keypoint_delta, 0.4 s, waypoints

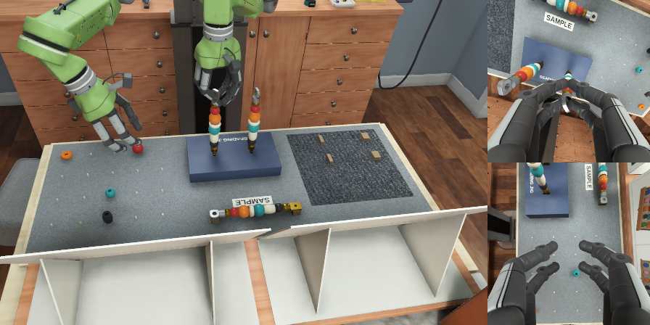R -219 577 637, 42 91 6, 16 0 -99, 30, tips 18 -23 147, 18 23 147, -18 23 146, -18 -23 147. L -29 520 719, 0 100 0, -90 0 -44, 0, tips 18 5 146, 18 -8 146, -18 -13 147, -18 7 147. Base. Camera 757, 4 71 70, 100 -6 0

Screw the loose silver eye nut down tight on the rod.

R500500500501500496499500505t500500500i500500500m500500500r500499500 L498500499500500502502500498t500498499i500503499m500506498r500493497 B500500500
